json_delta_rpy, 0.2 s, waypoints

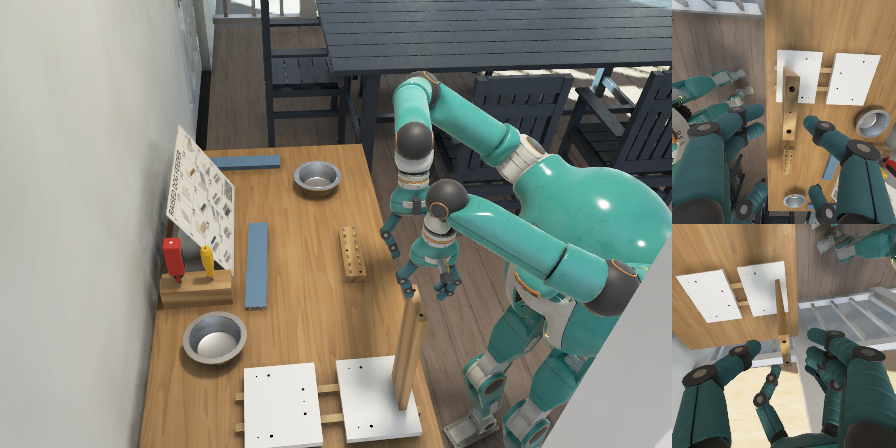R 468 -100 446, 8 29 -95, -89 45 6, 50, tips 0 -34 145, 12 33 146, -12 33 146. L 494 -16 420, 2 0 -100, 92 -40 1, 43, tips 0 31 146, 12 -30 147, -12 -30 146. Base. Camera 1044 514 1283, -39 -62 -68, -86 51 4

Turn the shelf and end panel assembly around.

{"right": {"position": {"x": -0.1, "y": 0.1, "z": 0.2}, "rotation": {"roll": 0.2, "pitch": 0.1, "yaw": 0.0}, "thumb": {"thumb_x": 0.0, "thumb_y": 0.2, "thumb_z": 0.0}, "index": {"index_x": 0.0, "index_y": -0.3, "index_z": 0.1}, "middle": {"middle_x": 0.0, "middle_y": 0.3, "middle_z": 0.0}}, "left": {"position": {"x": 1.7, "y": -6.8, "z": -11.0}, "rotation": {"roll": 0.1, "pitch": 1.1, "yaw": 0.0}, "grip": 0.35, "thumb": {"thumb_x": 0.0, "thumb_y": 0.3, "thumb_z": 0.1}, "index": {"index_x": 0.0, "index_y": -0.4, "index_z": 0.1}, "middle": {"middle_x": 0.0, "middle_y": -0.4, "middle_z": 0.1}}, "base": {"forward": 0.0, "left": -0.1, "turn_left": 0.0}}
